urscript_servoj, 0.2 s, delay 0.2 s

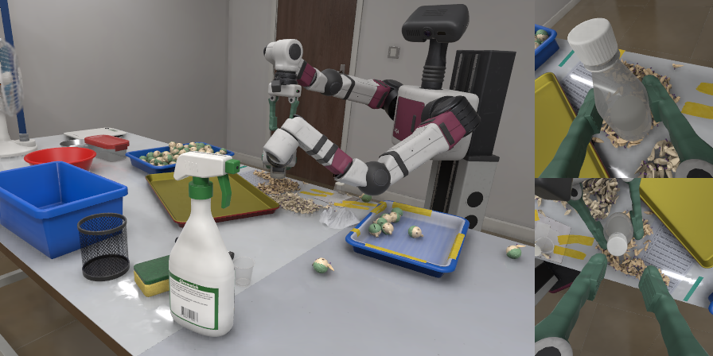R joints 100 -1 26 -155 113 162, 529 68 195, 4 7 -100, 76 -65 -2, 37. L joints 50 23 76 93 -103 122, 534 93 90, -13 -88 -45, -99 16 -2, 40. Torso joints 563. Camera 704 1179 402, -12 -94 -31, -99 11 5
servoj([1.7431, -0.0229, 0.4473, -2.7111, 1.9778, 2.8207]) # right
rq_move(161) # right
servoj([0.8737, 0.4085, 1.3340, 1.6172, -1.8021, 2.1248]) # left
rq_move(153) # left
set_torso([0.563])

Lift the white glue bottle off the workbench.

servoj([1.7436, -0.0229, 0.4459, -2.7102, 1.9766, 2.8203]) # right
servoj([0.8778, 0.3539, 1.3546, 1.5740, -1.8042, 2.1353]) # left
rq_move(176) # left
